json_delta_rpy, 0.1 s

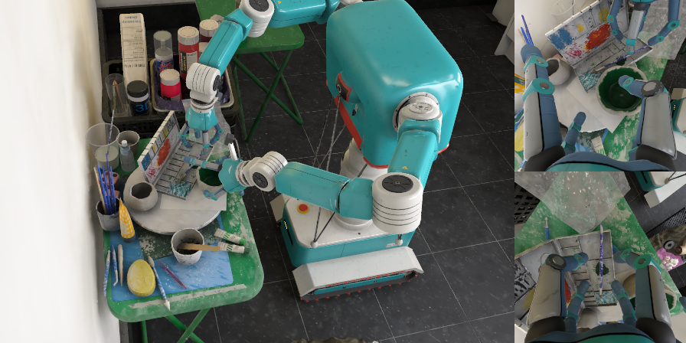R 573 41 100, 5 3 -100, -9 100 3, 51, tips 0 -32 123, 33 0 123, 0 33 123, -33 0 123. L 567 202 134, 48 -59 -65, -49 -80 35, 71, tips 0 43 123, 92 0 112, 0 -42 123, -93 0 112. Camera 725 1055 1123, -20 -64 -74, -97 24 7

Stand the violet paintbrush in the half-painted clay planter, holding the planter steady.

{"right": {"position": {"x": 0.9, "y": 0.9, "z": -2.0}, "grip": 0.24, "index": {"index_x": -1.9, "index_y": 0.0, "index_z": 0.0}, "middle": {"middle_x": 0.0, "middle_y": -1.9, "middle_z": 0.0}, "ring": {"ring_x": 1.9, "ring_y": 0.0, "ring_z": 0.0}}, "left": {"position": {"x": 0.8, "y": -0.1, "z": -3.4}, "grip": 0.52}}
